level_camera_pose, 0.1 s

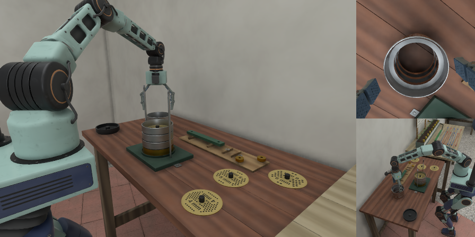R -105 248 1071, 0 100 0, 100 0 -4, 124. Base. Camera 373, -1 27 96, 100 2 0
R474562518500600500600500496124 B500500500

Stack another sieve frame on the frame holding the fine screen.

R474564518500600500600500496138
